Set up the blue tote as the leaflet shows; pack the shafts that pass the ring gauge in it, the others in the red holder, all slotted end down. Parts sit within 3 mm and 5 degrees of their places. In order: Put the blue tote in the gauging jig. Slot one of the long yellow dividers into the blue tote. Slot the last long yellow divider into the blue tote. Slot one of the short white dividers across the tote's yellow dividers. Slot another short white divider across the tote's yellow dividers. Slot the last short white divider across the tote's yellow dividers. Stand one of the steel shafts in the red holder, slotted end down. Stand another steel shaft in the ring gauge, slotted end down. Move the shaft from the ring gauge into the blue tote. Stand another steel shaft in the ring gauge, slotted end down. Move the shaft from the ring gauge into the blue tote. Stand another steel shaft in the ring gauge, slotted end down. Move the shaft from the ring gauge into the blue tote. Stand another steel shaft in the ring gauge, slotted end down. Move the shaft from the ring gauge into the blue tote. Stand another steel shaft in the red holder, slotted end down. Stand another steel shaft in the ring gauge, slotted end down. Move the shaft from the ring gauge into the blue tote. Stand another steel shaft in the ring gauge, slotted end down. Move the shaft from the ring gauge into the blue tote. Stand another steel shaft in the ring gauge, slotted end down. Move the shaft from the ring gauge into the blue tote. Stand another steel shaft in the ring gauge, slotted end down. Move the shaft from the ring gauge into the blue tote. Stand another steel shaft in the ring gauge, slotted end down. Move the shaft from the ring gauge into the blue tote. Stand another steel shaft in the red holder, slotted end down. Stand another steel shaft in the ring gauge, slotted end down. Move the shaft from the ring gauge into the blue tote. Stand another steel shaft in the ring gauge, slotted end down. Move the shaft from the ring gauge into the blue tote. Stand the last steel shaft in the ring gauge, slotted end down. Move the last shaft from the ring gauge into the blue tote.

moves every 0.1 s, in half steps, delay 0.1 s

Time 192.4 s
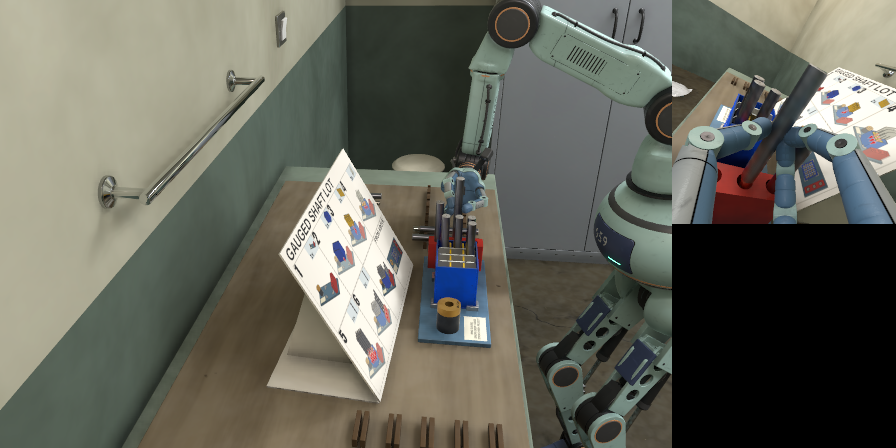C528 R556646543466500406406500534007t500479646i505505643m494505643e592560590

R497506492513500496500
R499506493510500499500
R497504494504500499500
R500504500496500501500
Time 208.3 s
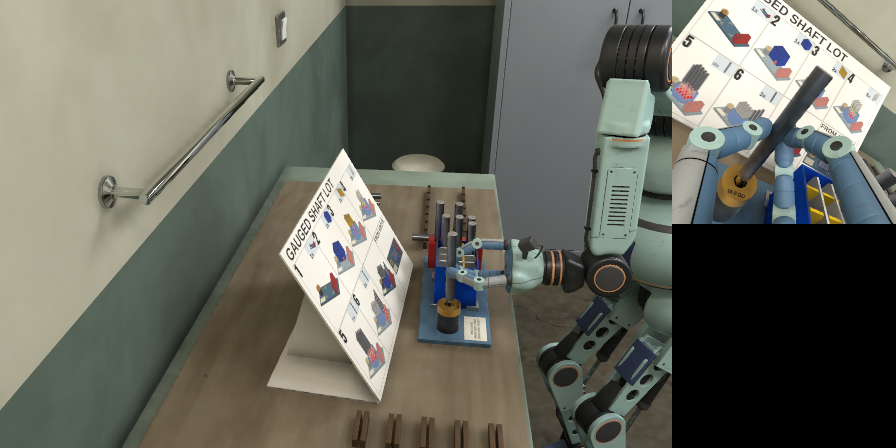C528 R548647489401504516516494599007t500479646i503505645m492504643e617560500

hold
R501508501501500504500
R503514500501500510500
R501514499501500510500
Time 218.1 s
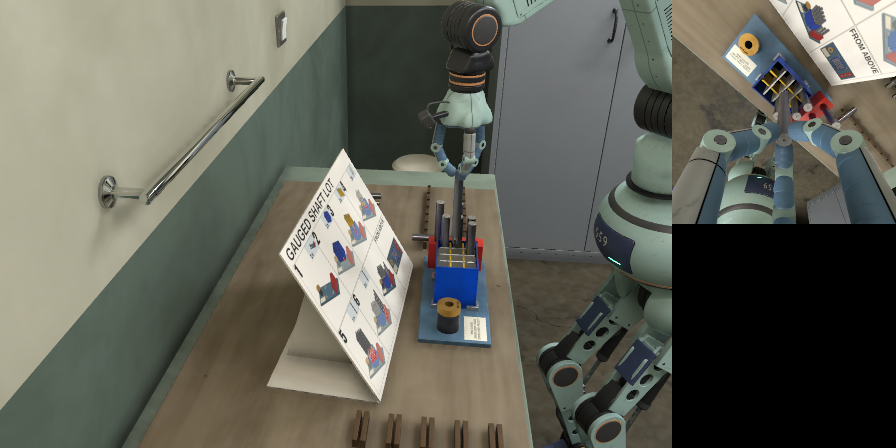C528 R553612515499600499490501600009t500488646i511506646m488507646e629521549

R503516506
R500510500
hold
hold
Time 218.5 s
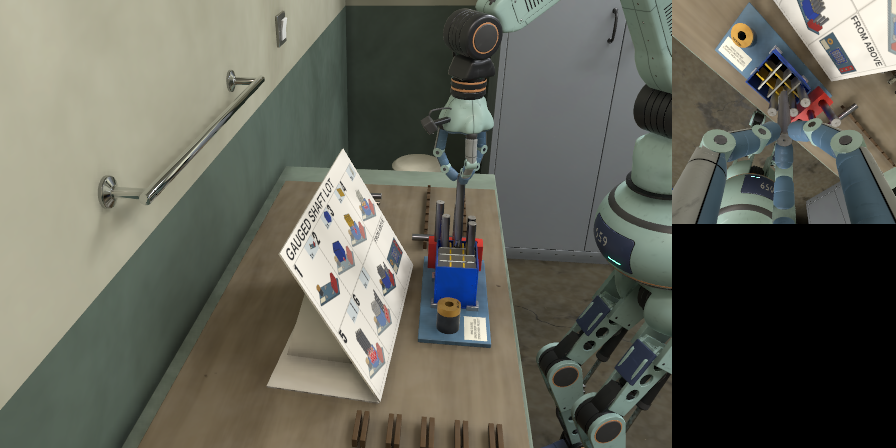C528 R554615517500600500490500600009t500488646i511506646m488507646e629520549

hold
R501510499503500500500
R500526497
R500554497
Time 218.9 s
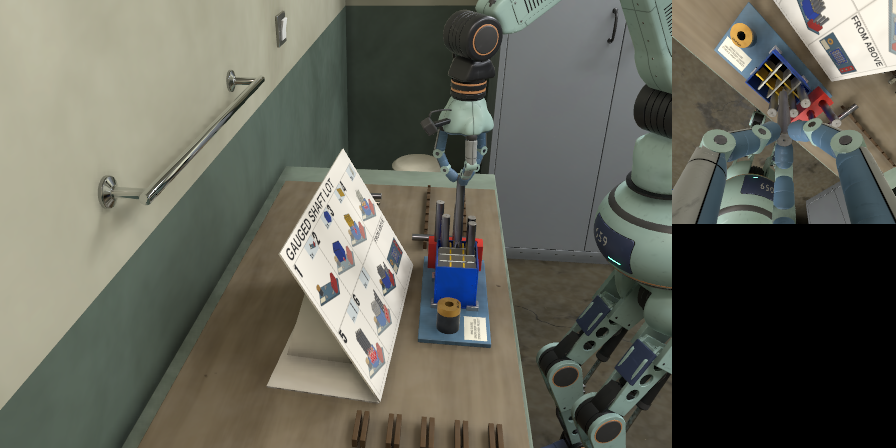C528 R554616517500600500490500600009t500488646i511506646m488507646e628521549

R500576500
R500582500
R500574500
R500550500
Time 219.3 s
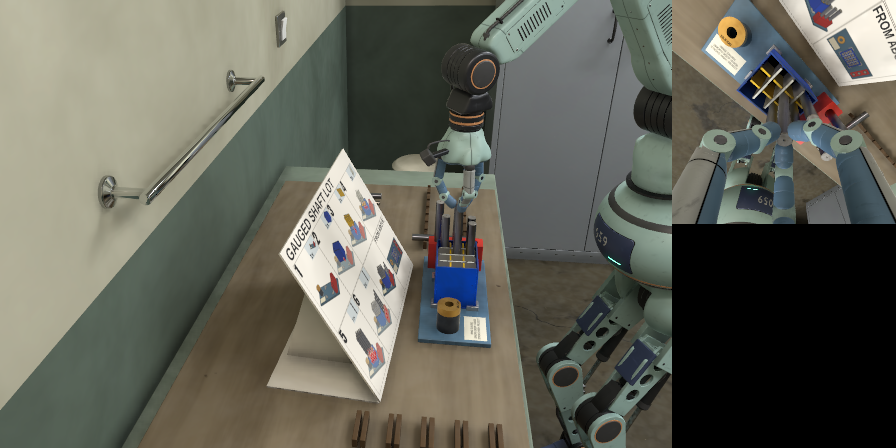C528 R554631517500600501490499600009t500488646i511506646m488507646e623524546

R500528500
R501514501
R501508501
R500504500
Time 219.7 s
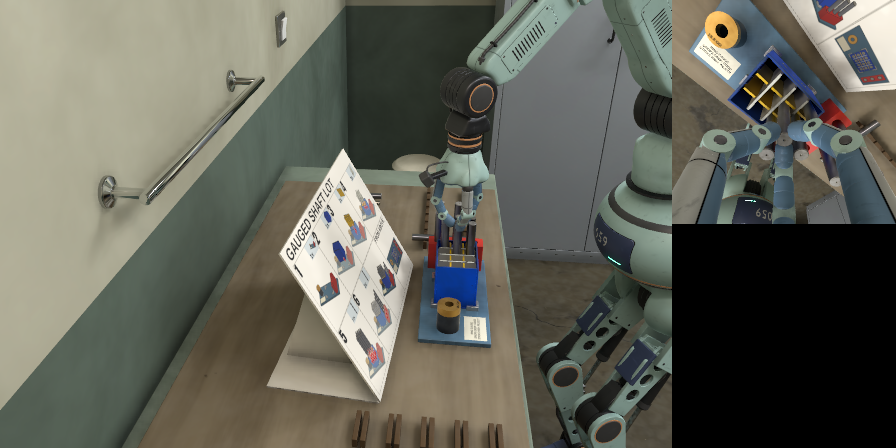C528 R554640517500600501490499600009t500488646i511506646m488507646e620527545

hold
Ri476487483m524485482
hold
Rt500502497i493497495m505497497
Rt500492499i506503499m501500500
Rt500493498
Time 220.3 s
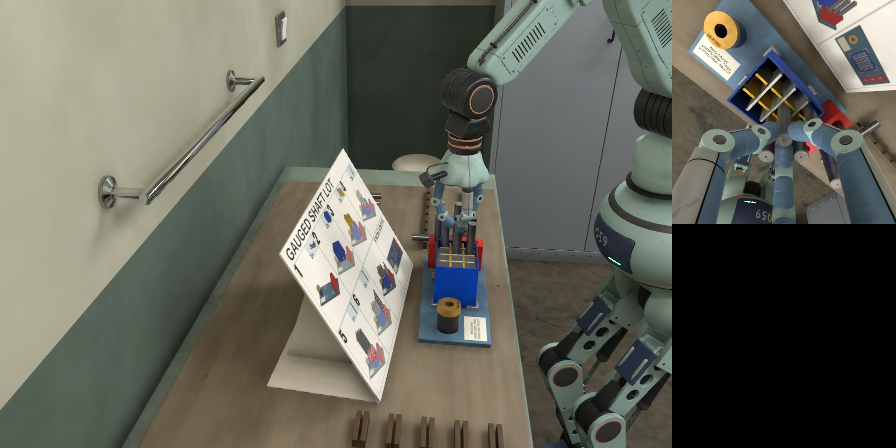C528 R554640517500600501490499600011t500486645i512506645m488507646e619527545

Rt500492498i505504499m501500500
Rt500497500i504503501
Rt500501501i501501501
Rt500503502i499499501
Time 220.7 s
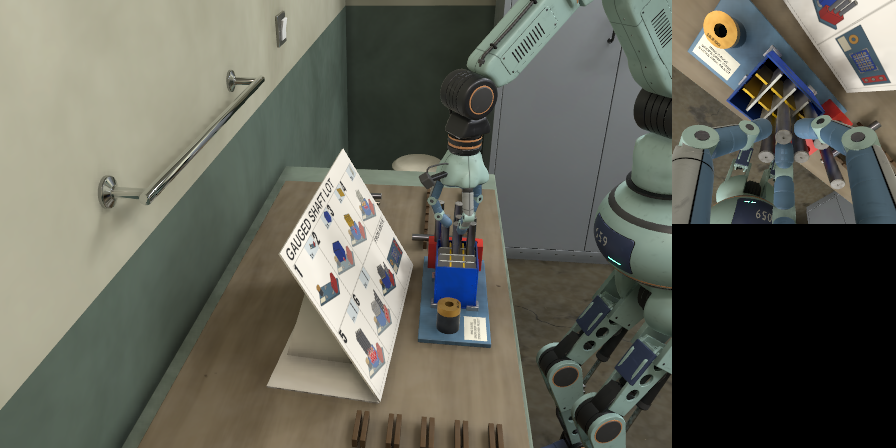C528 R554640517500600501490499600020t500479644i518510645m489507646e619527545

hold
Rt500502501
hold
hold
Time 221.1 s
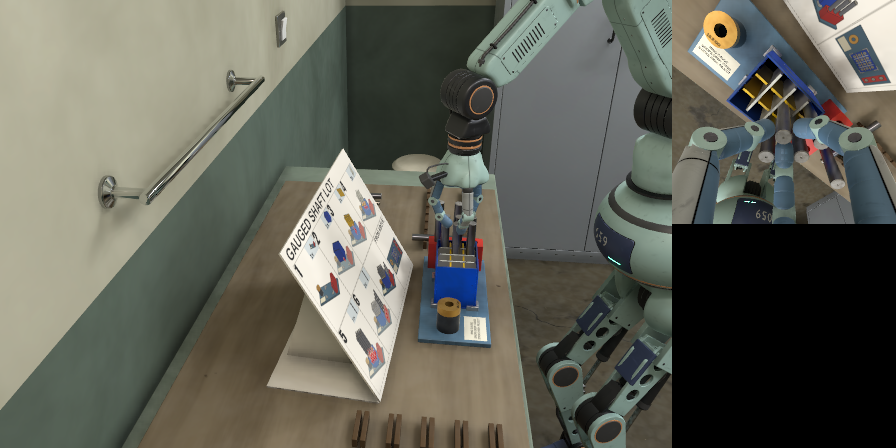C528 R554640517500600501490499600017t500482646i516509645m489507646e619527545

hold
R500476500t500493501i505503501m490506501
R501452501t500492501i506504501m489506501
R503444514500502500500
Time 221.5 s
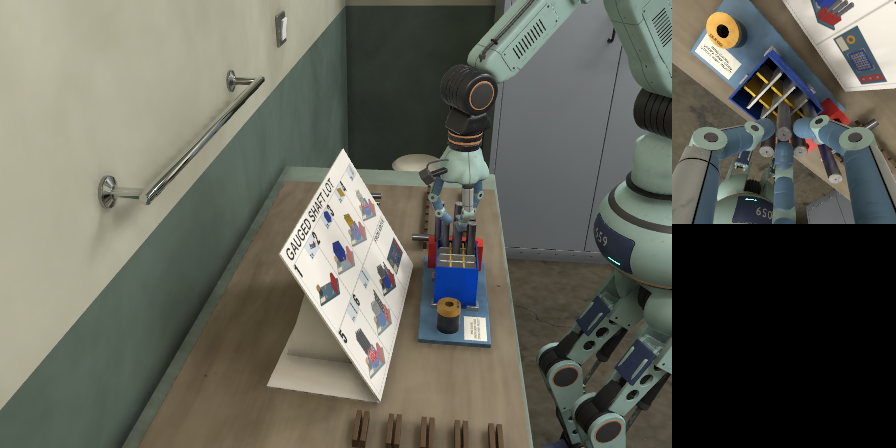C528 R554636517500600501490499600023t500479646i518510646m485509646e620526545

R504448533500504500500
R506468562500506500500
R510494589501510499500
R512512605501514499500
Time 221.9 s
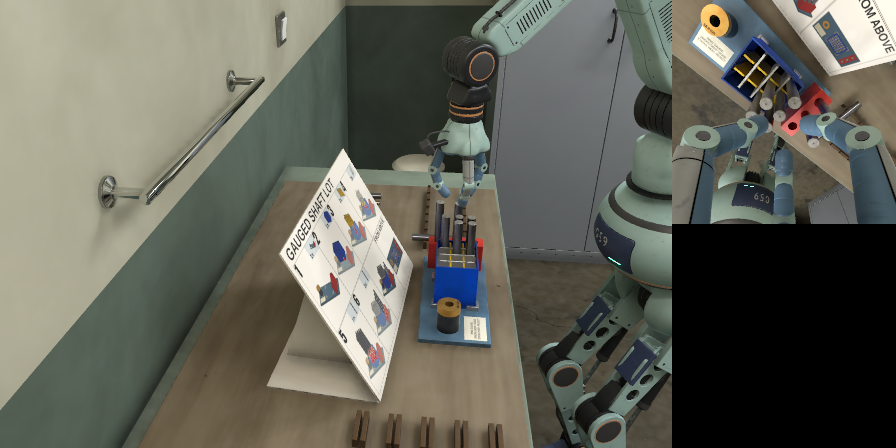C528 R555628527500600501494499600034t500475647i522513646m478513647e626522550

R510522612500516500500
R507538609500516500500
R503554605500514500500
R496574586500514500500
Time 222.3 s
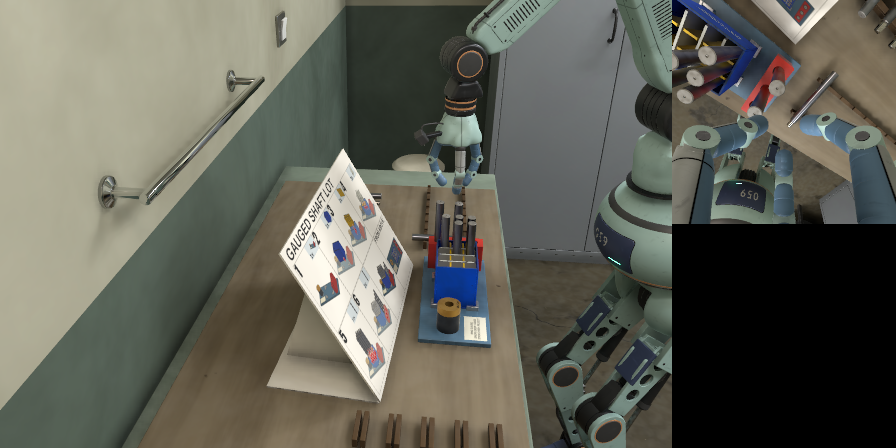C528 R557634550500600500506500600035t500475647i522513646m478513647e628520557

R493592569500514500500
R492600551500510500500
R494600534501508501500
R496582516
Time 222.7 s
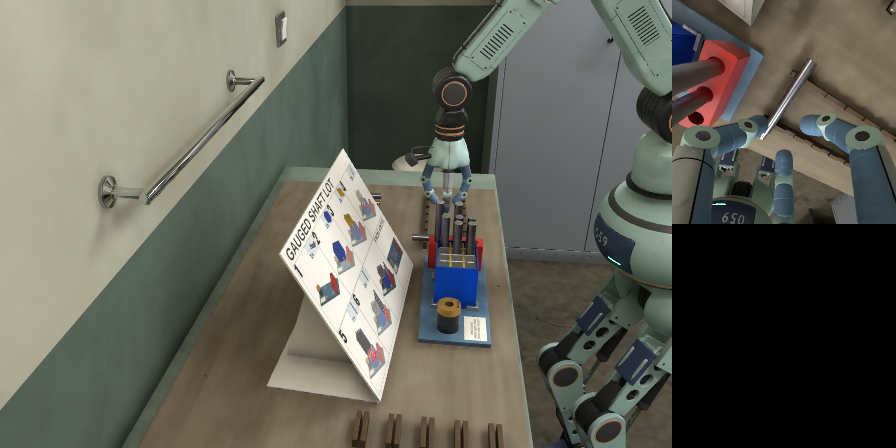C528 R556654565501600499515501599035t500475647i522513646m478513647e616527562

R499558504
R500530500
R500510500500500500500
hold
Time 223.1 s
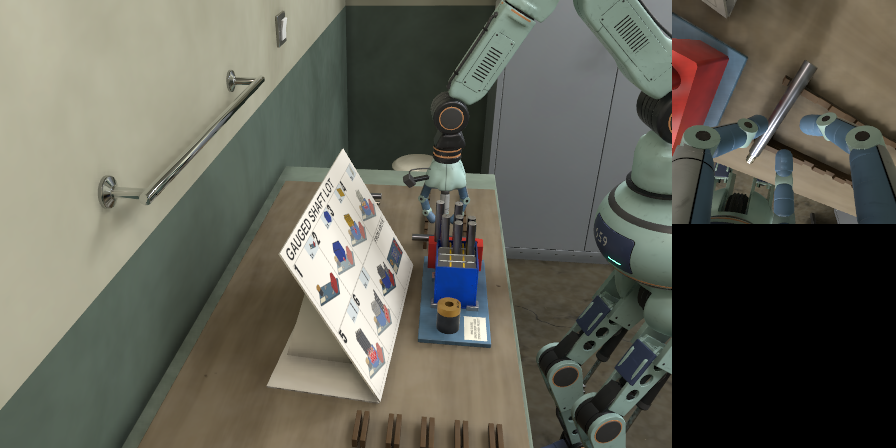C528 R555665566500600500516500599035t500475647i522513646m478513647e608533563

hold
R501518499
R503538497
R501544499
